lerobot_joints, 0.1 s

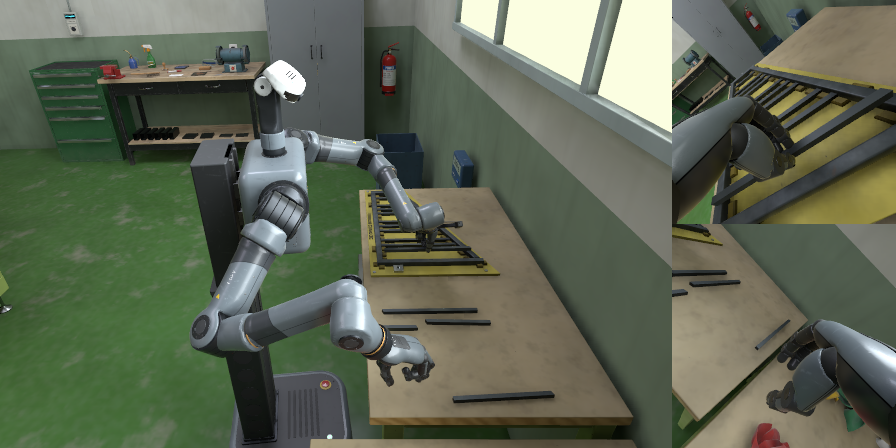R joints -37 35 54 133 78 -83 -22, 300 -518 176, 5 1 -100, 98 18 5, 41, tips 17 18 124, 26 76 125, 6 76 125, -13 41 66. L joints 67 36 -84 101 59 -114 165, 530 111 61, 5 5 -100, -10 -99 -5, 6, tips 16 -36 123, 24 -58 125, 6 -58 124, -14 -43 56. Torso joints 707. Base. Camera 134 -1130 909, 6 86 -51, 100 -9 -4
{"right_j1.pos": -37.1, "right_j2.pos": 35.2, "right_j3.pos": 54.3, "right_j4.pos": 133.0, "right_j5.pos": 78.3, "right_j6.pos": -82.6, "right_j7.pos": -21.6, "right_grip.pos": 43, "right_thumb_x.pos": 16.6, "right_thumb_y.pos": 17.9, "right_thumb_z.pos": 123.8, "right_index_x.pos": 26.2, "right_index_y.pos": 75.7, "right_index_z.pos": 124.6, "right_middle_x.pos": 5.6, "right_middle_y.pos": 75.6, "right_middle_z.pos": 124.9, "right_ring_x.pos": -13.1, "right_ring_y.pos": 40.6, "right_ring_z.pos": 66.2, "left_j1.pos": 67.5, "left_j2.pos": 35.6, "left_j3.pos": -84.0, "left_j4.pos": 100.8, "left_j5.pos": 59.1, "left_j6.pos": -113.6, "left_j7.pos": 164.7, "left_grip.pos": 6, "left_thumb_x.pos": 16.1, "left_thumb_y.pos": -36.1, "left_thumb_z.pos": 123.1, "left_index_x.pos": 24.5, "left_index_y.pos": -57.9, "left_index_z.pos": 124.8, "left_middle_x.pos": 5.6, "left_middle_y.pos": -58.5, "left_middle_z.pos": 123.7, "left_ring_x.pos": -13.6, "left_ring_y.pos": -43.1, "left_ring_z.pos": 56.0, "t1.pos": 707.4, "forward.pos": 0.0, "left.pos": 0.0, "turn_left.pos": 0.0}

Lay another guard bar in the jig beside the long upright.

{"right_j1.pos": -37.1, "right_j2.pos": 35.1, "right_j3.pos": 54.4, "right_j4.pos": 133.0, "right_j5.pos": 78.3, "right_j6.pos": -82.6, "right_j7.pos": -21.7, "right_grip.pos": 43, "right_thumb_x.pos": 16.5, "right_thumb_y.pos": 17.4, "right_thumb_z.pos": 123.0, "right_index_x.pos": 25.8, "right_index_y.pos": 76.4, "right_index_z.pos": 124.6, "right_middle_x.pos": 5.6, "right_middle_y.pos": 75.6, "right_middle_z.pos": 124.9, "right_ring_x.pos": -13.3, "right_ring_y.pos": 40.6, "right_ring_z.pos": 66.3, "left_j1.pos": 67.3, "left_j2.pos": 35.6, "left_j3.pos": -84.4, "left_j4.pos": 100.9, "left_j5.pos": 58.7, "left_j6.pos": -113.8, "left_j7.pos": 165.0, "left_grip.pos": 0, "left_thumb_x.pos": 22.5, "left_thumb_y.pos": -70.3, "left_thumb_z.pos": 105.9, "left_index_x.pos": 22.5, "left_index_y.pos": -37.0, "left_index_z.pos": 115.5, "left_middle_x.pos": 5.6, "left_middle_y.pos": -42.6, "left_middle_z.pos": 115.2, "left_ring_x.pos": -13.5, "left_ring_y.pos": -43.1, "left_ring_z.pos": 55.9, "t1.pos": 707.4, "forward.pos": 0.0, "left.pos": 0.0, "turn_left.pos": 0.0}
